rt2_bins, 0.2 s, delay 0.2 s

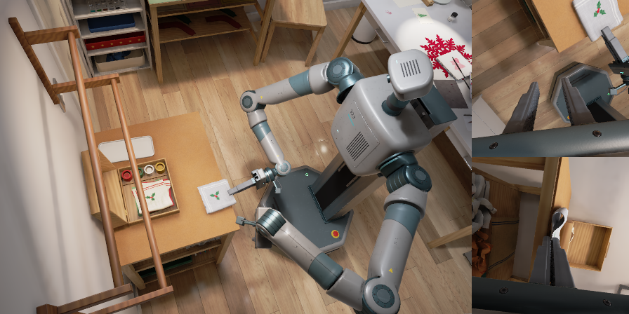R 547 -56 7, 98 9 -20, 20 2 98, 3. L 563 190 221, -6 -16 -98, -35 -92 17, 39. Base. Camera 895 436 1448, -26 -40 -88, -93 33 13

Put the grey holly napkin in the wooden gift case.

0 130 128 135 130 156 128 255 128 128 128 128 128 128 177 128 128 128
